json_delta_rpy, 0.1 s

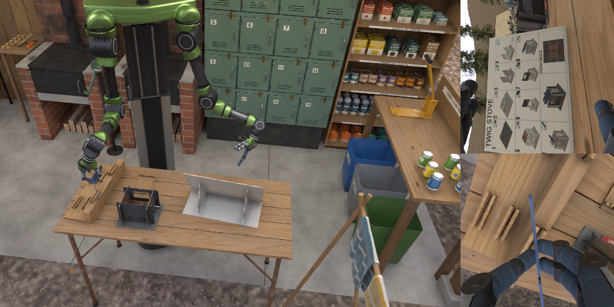R 416 -396 184, -1 7 -100, -10 99 7, 0, tips 0 -8 144, 12 7 146, -12 7 146. L 413 420 159, 53 -81 -24, -14 20 -97, 126, tips 0 75 145, 12 -74 147, -12 -74 147. Base. Camera 1963 -233 1565, -72 28 -64, 33 94 4

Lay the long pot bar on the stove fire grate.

{"right": {"position": {"x": 11.2, "y": 13.8, "z": 4.8}, "rotation": {"roll": 0.1, "pitch": 0.2, "yaw": 4.3}}}
